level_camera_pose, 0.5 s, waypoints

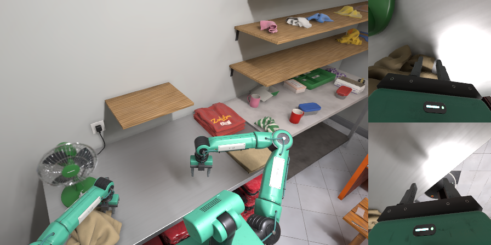R 93 971 808, 1 100 0, 100 -1 -3, 71. L -383 1102 669, -7 100 0, 100 7 2, 36. Base. Camera 1974, 0 61 79, 100 -1 0
R523743452501600500600499497071 L404775417493600500600507502036 B500500500

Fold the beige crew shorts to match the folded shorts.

L404778417493600500600507502036
